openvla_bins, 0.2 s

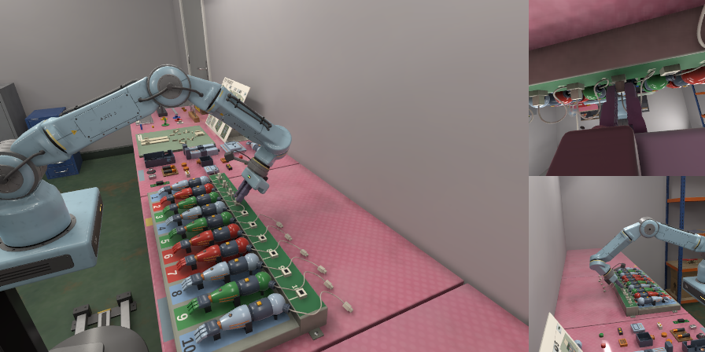R -77 59 914, -57 81 10, 41 39 -83, 11. Base. Camera 492, -3 -90 -44

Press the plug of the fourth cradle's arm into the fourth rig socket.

129 125 127 128 128 128 0 128 128 128
